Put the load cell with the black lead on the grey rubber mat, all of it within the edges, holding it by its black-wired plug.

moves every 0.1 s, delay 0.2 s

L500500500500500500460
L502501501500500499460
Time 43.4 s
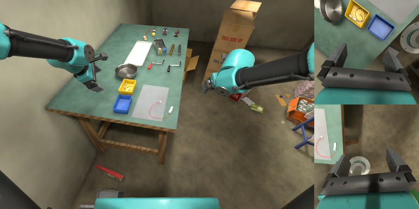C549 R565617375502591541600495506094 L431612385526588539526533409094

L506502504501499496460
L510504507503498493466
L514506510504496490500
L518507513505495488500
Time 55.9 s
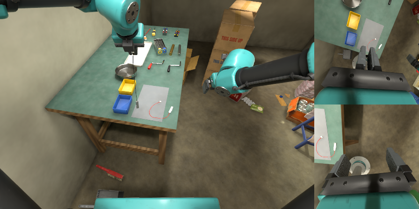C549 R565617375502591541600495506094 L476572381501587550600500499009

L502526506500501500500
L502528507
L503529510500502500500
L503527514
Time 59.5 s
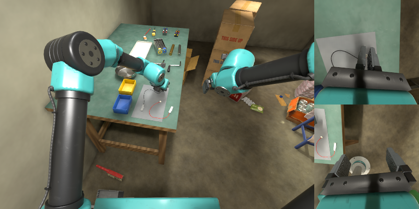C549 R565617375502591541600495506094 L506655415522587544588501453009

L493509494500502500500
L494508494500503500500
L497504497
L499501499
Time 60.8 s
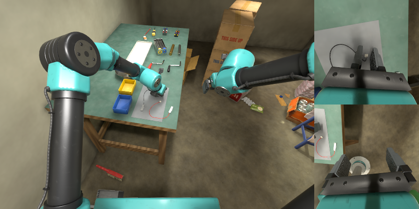C549 R565617375502591541600495506094 L503659412524587542586500449022

L500478500
L499474499
L497471496
L495469493500500500540
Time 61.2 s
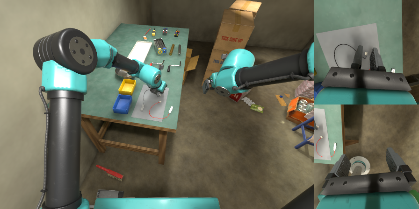C549 R565617375502591541600495506094 L503650412524588542586500449022

L491465488500500500540
L488461483500500500540
L486461479500500500540
L485463477500500499540
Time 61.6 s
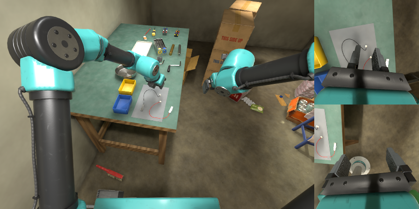C549 R565617375502591541600495506094 L499635407524587542586501450041

L485466478501500499540
L486471480500499499535
L489478484500500500500
L493487490500500500500
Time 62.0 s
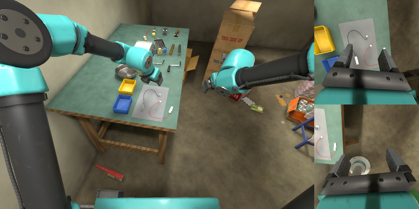C549 R565617375502591541600495506094 L493620397525587543587500450077

L497494495
hold
hold
hold
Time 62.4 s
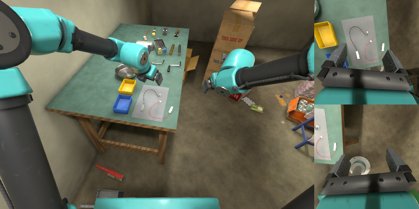C549 R565617375502591541600495506094 L491616394525587543587500450094

hold
hold
hold
hold
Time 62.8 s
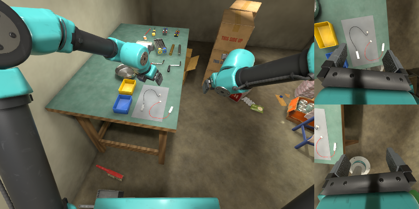C549 R565617375502591541600495506094 L491616394525587543587500450094

hold
hold
hold
hold
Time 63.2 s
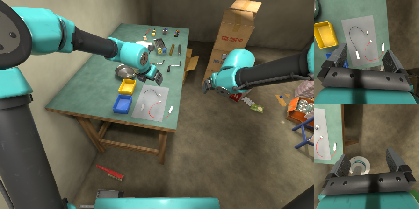C549 R565617375502591541600495506094 L491616394525587543587500450094

done
